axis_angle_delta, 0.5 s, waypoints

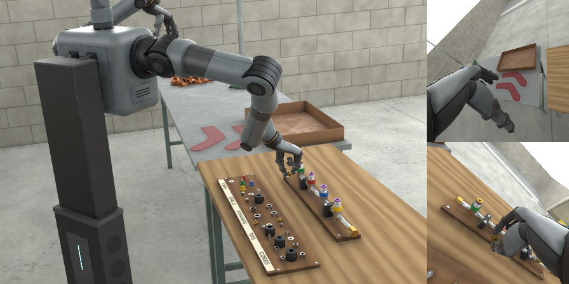R 458 -398 98, 1 -2 -100, 77 -63 2, 5, tips 17 30 123, 25 60 124, 6 44 64, -13 41 57. L 561 230 530, 0 0 -100, -100 0 0, 96, tips 17 13 122, 29 -106 123, 6 -107 125, -18 -107 121. Base. Camera -1036 -1279 841, 73 59 -34, 61 -79 -7

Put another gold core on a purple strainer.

right position: 4.3 -6.3 1.6; rotation: -0.82 -0.43 -0.37 0.8; gripper: 0.0; thumb: 0.1 0.6 -0.1; index: 0.0 -0.5 -0.2; middle: 0.0 0.1 -0.1; ring: 0.0 0.2 -0.1
left position: 0.0 0.0 0.0
base: 0.0 0.0 0.0
